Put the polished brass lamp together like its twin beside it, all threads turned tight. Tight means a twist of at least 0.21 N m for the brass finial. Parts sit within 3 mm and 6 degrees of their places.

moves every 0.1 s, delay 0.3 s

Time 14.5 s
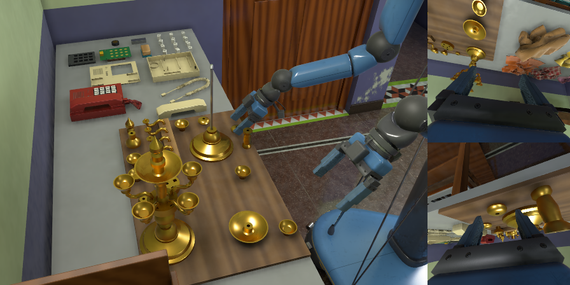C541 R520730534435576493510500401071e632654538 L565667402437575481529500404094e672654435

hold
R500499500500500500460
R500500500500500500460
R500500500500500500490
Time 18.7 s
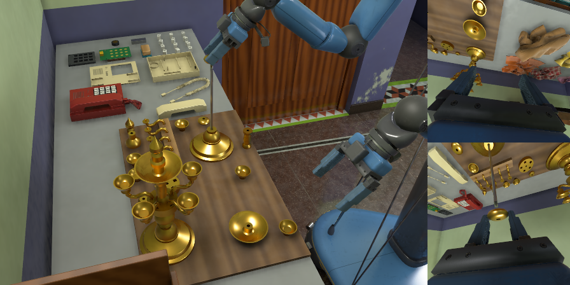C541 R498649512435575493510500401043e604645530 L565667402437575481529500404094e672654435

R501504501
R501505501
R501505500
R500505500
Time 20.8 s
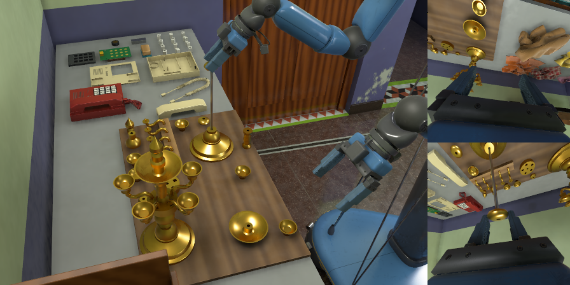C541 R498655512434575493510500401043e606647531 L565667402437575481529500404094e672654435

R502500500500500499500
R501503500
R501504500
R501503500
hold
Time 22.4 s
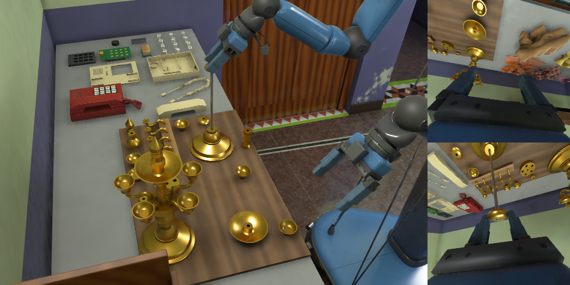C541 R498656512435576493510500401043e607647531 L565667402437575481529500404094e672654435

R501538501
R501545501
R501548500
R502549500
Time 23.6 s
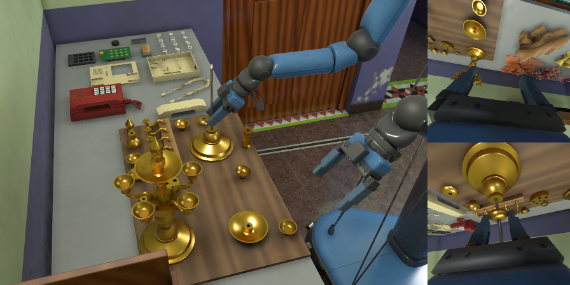C541 R499706512435576493510500401041e615650533 L565667402437575481529500404094e672654435

R501501500
hold
hold
R500500500500500500517
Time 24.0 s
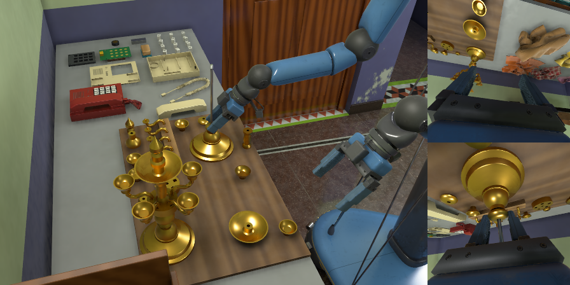C541 R499712512435576493510500401041e613649532 L565667402437575481529500404094e672654435

hold
hold
hold
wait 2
R502499500
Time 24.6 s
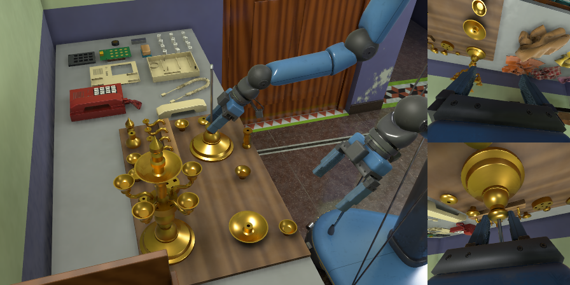C541 R499712512435576493510500401044e613649532 L565667402437575481529500404094e672654435

R507495501
R513489500
R519479498500498500500
R523468495500496500492
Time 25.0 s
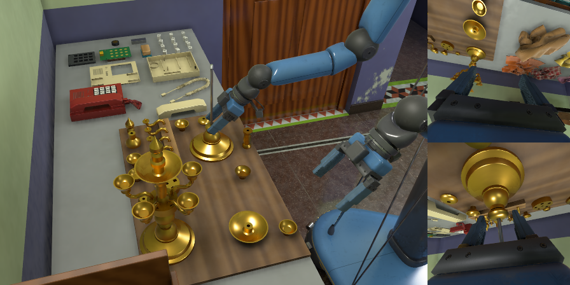C541 R499712512435576493510500401058e614649532 L565667402437575481529500404094e672654435

R520460490500495500500
R514456486500495500500
R507454484500495500500
R501454483500495500500
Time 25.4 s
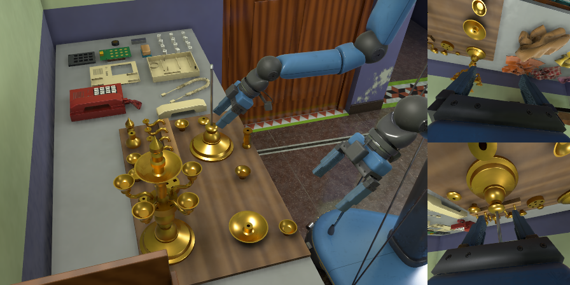C541 R505705512435576492512500401058e623652534 L565667402437575481529500404094e672654435

R495453482500496500500
R491453483500497500500
R486454485500497500500
R483456486500497500500
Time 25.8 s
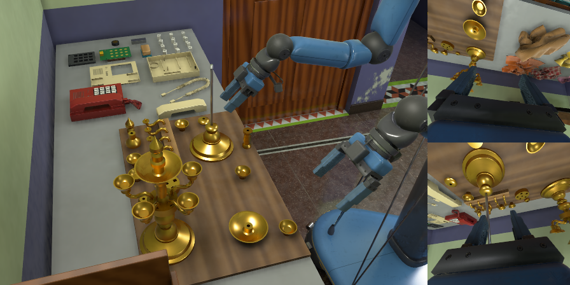C541 R511683505436575486520500402050e624652534 L565667402437575481529500404094e672654435

R481458487500497500500
R480463490500496500500
R483472493
R488481496500498500500
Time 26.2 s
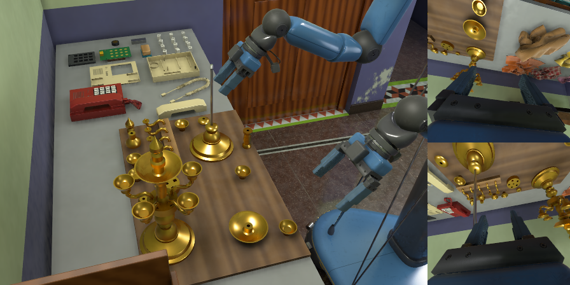C541 R505663498436575484525500403050e613649530 L565667402437575481529500404094e672654435

R495490498
R499497500
hold
hold
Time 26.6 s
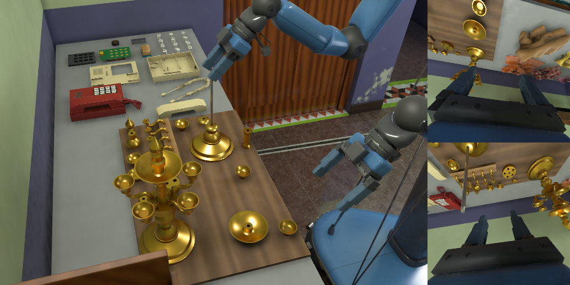C541 R498650494437576481529500404050e602644526 L565668402437575481529500404094e672654435

hold
hold
hold
R500501500
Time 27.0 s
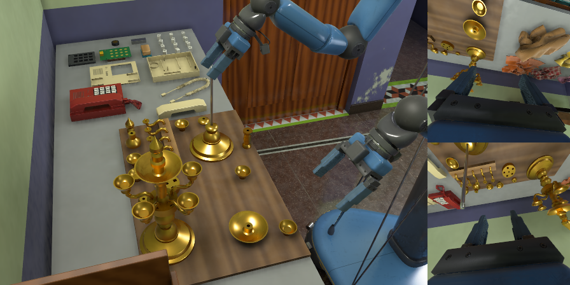C541 R498649494437575481529500404050e602644526 L565667402437575481529500404094e672654435

hold
R500500500
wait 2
B501499500
B504495500
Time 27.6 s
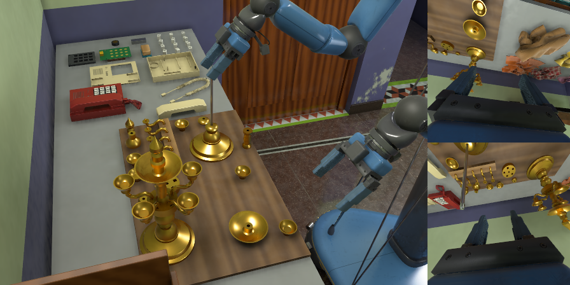C541 R498650494437575481529500404050e602644526 L565667402437575481529500404094e672654435

B509490499
B514484499
B519479499
B523475499
B526471499
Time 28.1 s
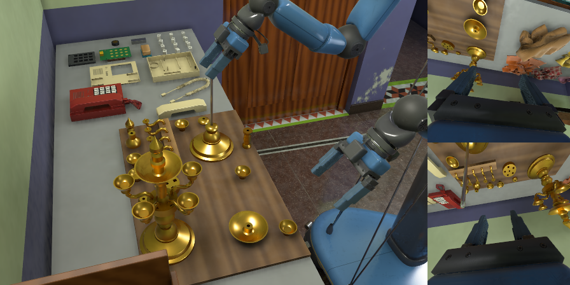C541 R496649495437575481529500404050e599644528 L563667403437575481529500404094e670654436

B528468499
B531465499
B533463498
B535461498
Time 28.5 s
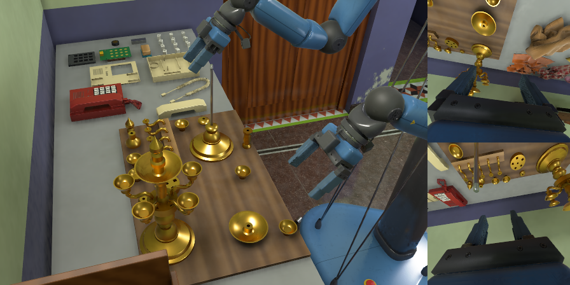C541 R485650503437575481529500404050e587644535 L552667410437575481529500404094e658654444

B536460498
B536460498
B535461498
B534462499
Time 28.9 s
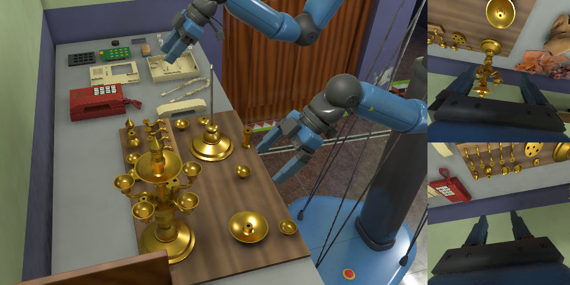C541 R465650516437575481529500404050e569644547 L531667423437575481528500404094e639654455

B532464499
B530466498
B527469498
B524473499
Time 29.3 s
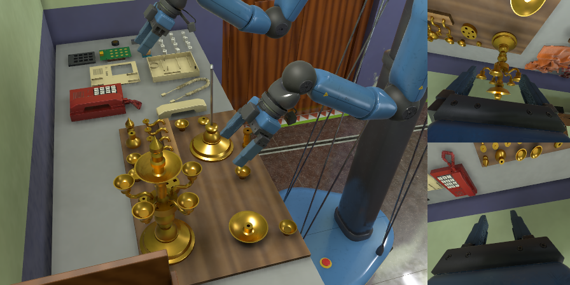C541 R444650529437576482528500404050e549644560 L510668436437575482528500404094e619654467

B521478499
B516482499
B511487500
B507492500
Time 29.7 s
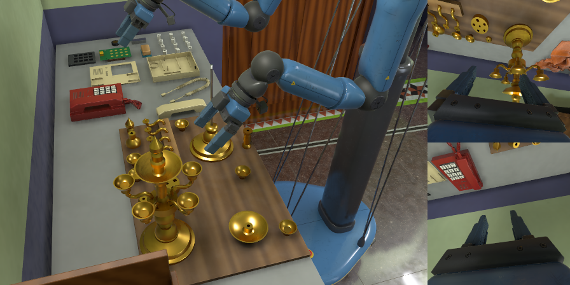C541 R429650540437576482528500404050e534644570 L494668447437575482527500404094e603654477

hold
hold
hold
hold
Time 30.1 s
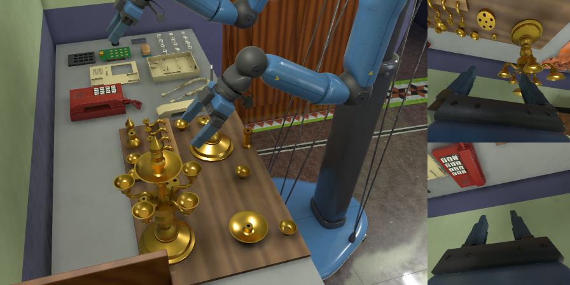C541 R422650545437576482528500404050e527644574 L487668451437576482527500404094e596654482

hold
hold
R500508497
R503517492500499500500
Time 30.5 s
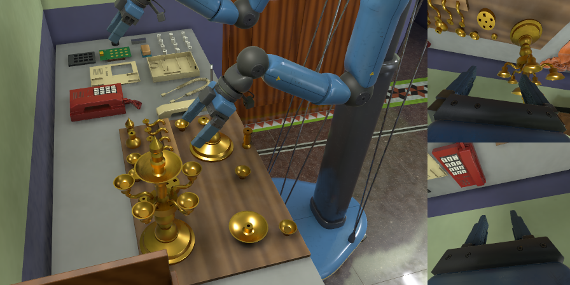C541 R423650544437575482527500404050e527644574 L488667451437575482527500404094e596654482

R505528486500497500500
R506536481500497500500
R507542478500497500500
R507545478500496500500
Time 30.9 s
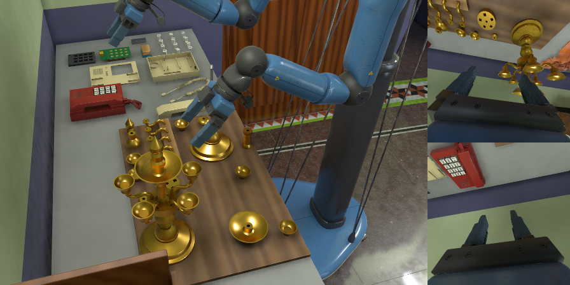C541 R422654543437576482528500404050e528644574 L487667451437575482527500404094e596654482

R507547478500496500500
R507546478500496500500
R507545477500496500500
R507546477500497500500
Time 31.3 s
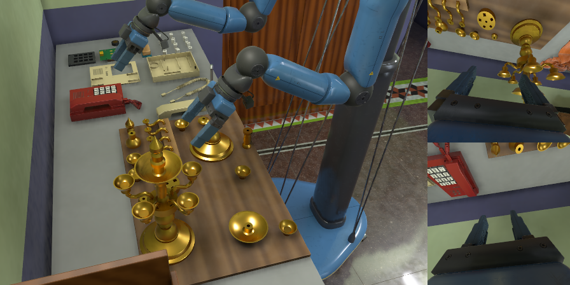C541 R425671534438576478533500406050e534647573 L488667451437575482527500404094e596654482

R508546477499497500500
R508545478499496500500
R507544479500496500500
R505540482500497500500
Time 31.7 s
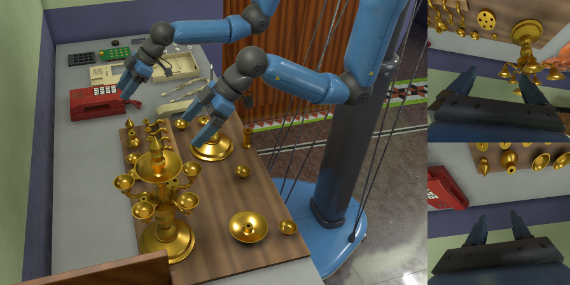C541 R428689525440576476538500407050e536647572 L488667451437575482527500404094e596654482

R504531488
R503521493500499500500
R501511497
hold
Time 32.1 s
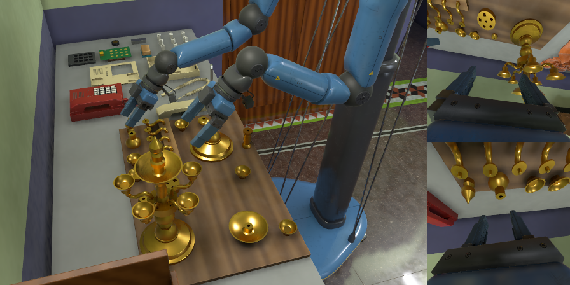C541 R431712515441576472543500410050e534646568 L488667451437575482527500404094e596654482

hold
hold
hold
hold
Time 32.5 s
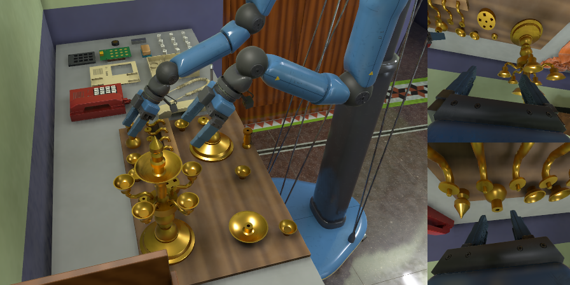C541 R432718513441576472544500410050e531644566 L488667451437575482527500404094e596654482

R500505500
R501510499
R500512499
R500512500499499500460
R500508500499500500460
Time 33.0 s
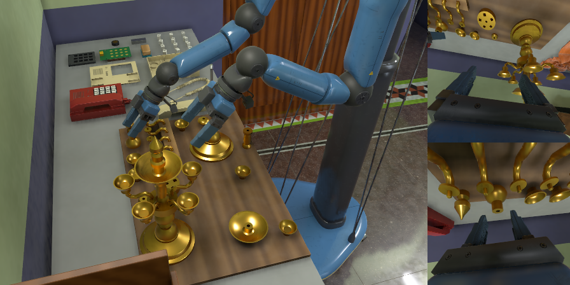C541 R432719513441576472544500410050e531644566 L488667451437575482527500404094e596654482

R501504500500500500460
hold
R500500500500500500460
R500500500500500500468
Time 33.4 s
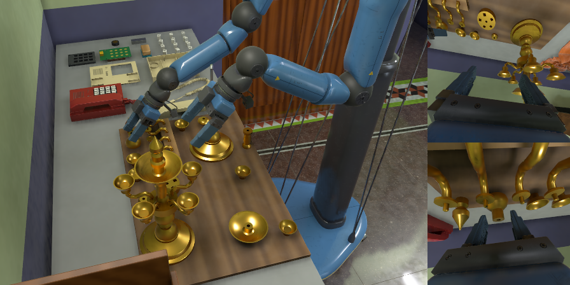C541 R431723513441576471544499410050e528642564 L488667451437575482527500404094e596654482

hold
hold
hold
hold
hold
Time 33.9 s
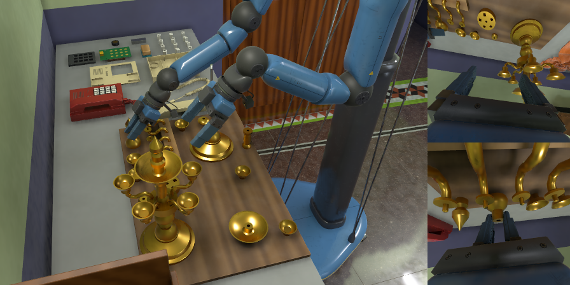C541 R432723513441576471544500410023e528642564 L488667451437575482527500404094e596654482

hold
hold
R501500500
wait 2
R502491500
R504480499
R507466494
R514457492
R519452490
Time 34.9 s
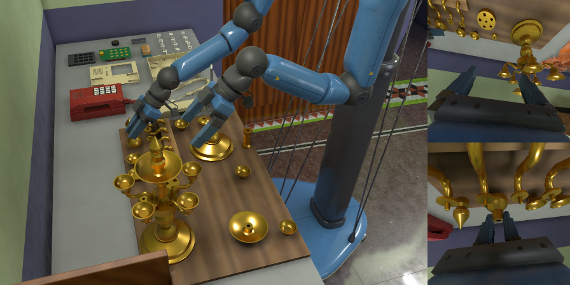C541 R432721513442576471544499410023e530643565 L487668451437575482527500404094e596654482

R522452490
R525452492
R527453495
R529455497
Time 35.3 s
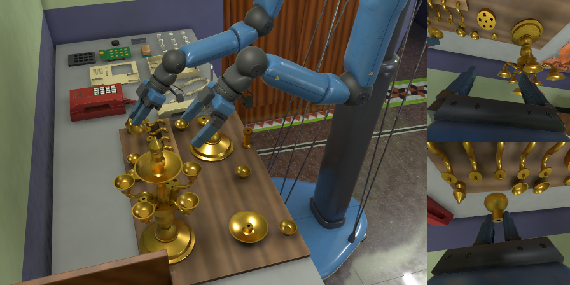C541 R439703509442576471544499410023e539648568 L488667451437575482527500404094e596654482

R531456500
R532456501
R533456501
R533457502
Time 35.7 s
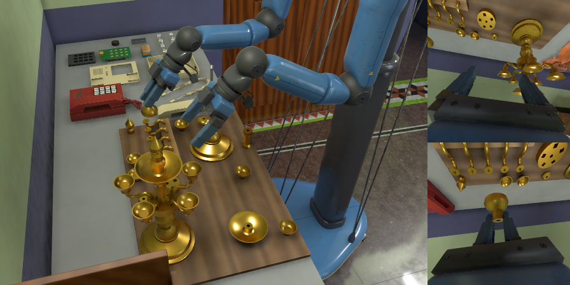C541 R450686508442576471544499410023e548651572 L487667451437575482527500404094e596654482

R534458503
R534459504
R534459504
R535459503
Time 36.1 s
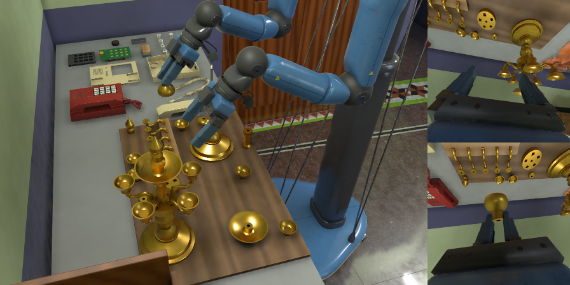C541 R466665509442576471544499410023e554652575 L488667451437575482527500404094e596654482

R536460503
R535463503
R532469502
R527480501
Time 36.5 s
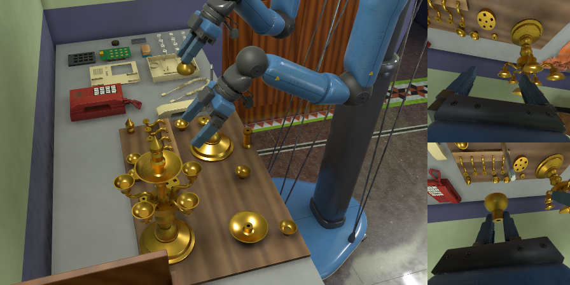C541 R480650511442576471544499410023e557653575 L487667451437575482527500404094e596654482

R521492500
R515504499
R510510499
R505508500
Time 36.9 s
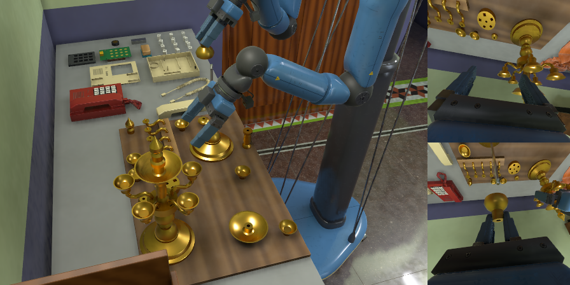C541 R495637512442576471544499410023e558653573 L488667451437575482527500404094e596654482

hold
hold
hold
hold
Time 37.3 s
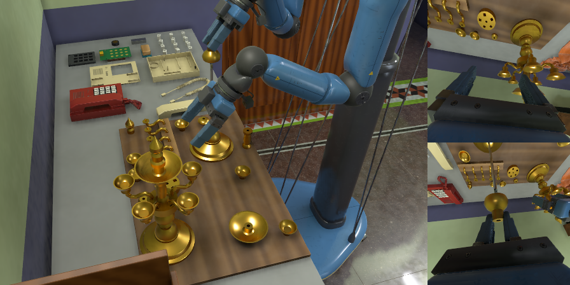C541 R498640512441576471544499410023e561653576 L488667451437575482527500404094e596654482

hold
R501501499
R501503498
R500504498
R500504499
R501505500
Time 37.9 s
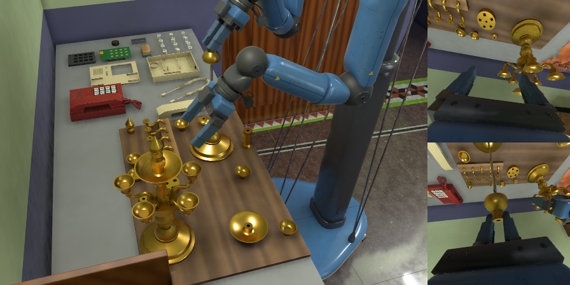C541 R498640511442576471544499410023e562653576 L488667451437575482527500404094e596654482

R501505500
R501505500
R500505500
R500505500
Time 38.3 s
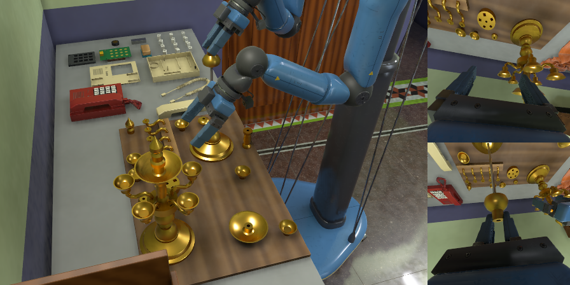C541 R498643511441576471544499410023e562654578 L488667451437575482527500404094e596654482

R500504500
R501504500
R501506500
R500499500500500500500
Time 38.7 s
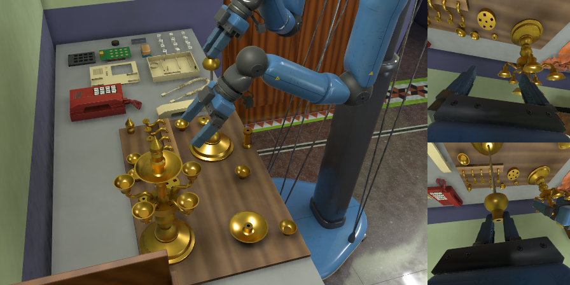C541 R498646511442576471544499410023e564654579 L488667451437575482527500404094e596654482

hold
hold
hold
hold
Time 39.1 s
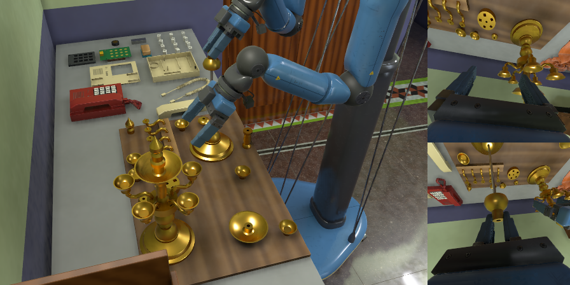C541 R498646511441575471544499410023e564654580 L488667451437575482527500404094e596654482

hold
hold
R501499500
R501498500
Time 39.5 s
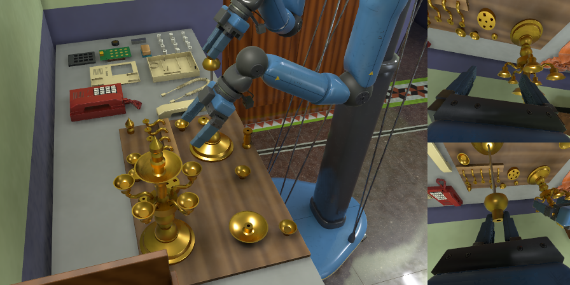C541 R498646511441575471544499410023e564654580 L488667451437575482527500404094e596654482

R501499501
R501502501
R501504500
R501505500
R501504500
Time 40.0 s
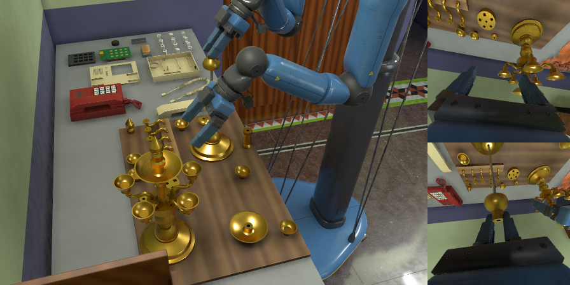C541 R498646511441575471544499410023e564654580 L487667451437575482527500404094e596654482

R501504500
R501503500
hold
hold
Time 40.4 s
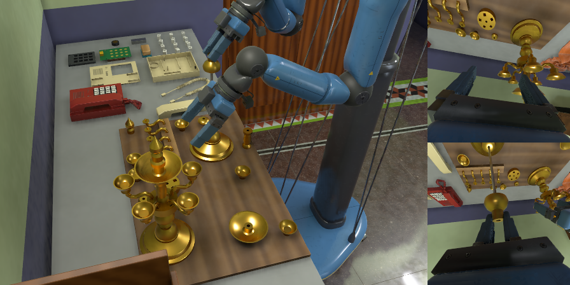C541 R498648511441575471544499410023e565654582 L488667451437575482527500404094e596654482

R500506500
R500515500
R501525501
R501532501500500500500
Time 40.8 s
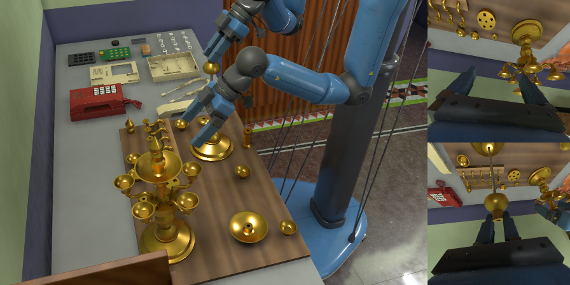C541 R498649511441575471544499410023e565654582 L487667451437575482527500404094e596654482

R501539500
R501543500
R501545501
R501544500
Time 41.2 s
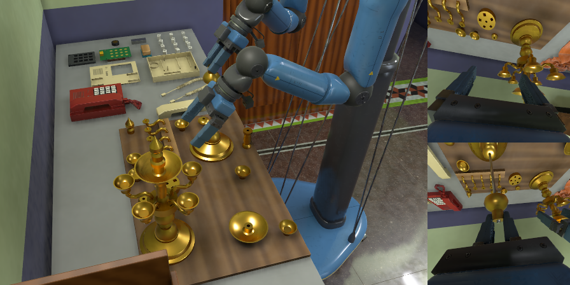C541 R498658511441575471544499410023e569654588 L488667451437575482527500404094e596654482

R501544500
R501542500
R501536501
R501527501
